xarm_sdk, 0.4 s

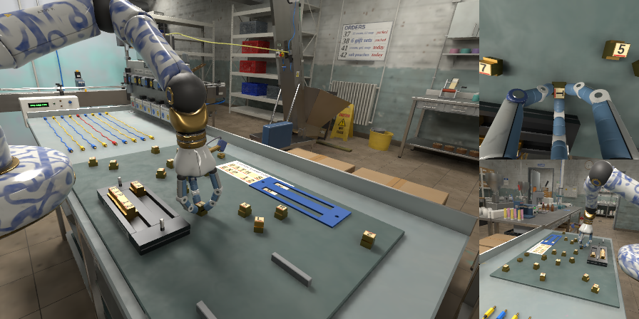R 448 -199 38, 10 2 -99, -29 -96 -4, 18, tips 0 -18 147, 16 10 147, -13 8 147. Base. Camera 178 -646 346, 61 71 -35, 77 -64 4
arm.set_servo_cartesian([447.7, -198.8, 37.7, -177.4, -5.4, -17.2])
arm.set_gripper_position(110)
arm.move_thumb(0.0, -18.2, 146.9)
arm.move_index(15.7, 9.7, 146.8)
arm.move_middle(-12.9, 7.6, 146.8)
base.move(0.0, 0.0, 0.0)

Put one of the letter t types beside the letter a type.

arm.set_servo_cartesian([445.8, -197.4, 61.6, -177.4, -5.4, -16.2])
arm.set_gripper_position(2)
arm.move_thumb(0.0, -9.2, 142.9)
arm.move_index(6.8, 3.4, 141.6)
arm.move_middle(-3.9, 2.2, 141.5)
base.move(-0.1, 0.0, 0.0)
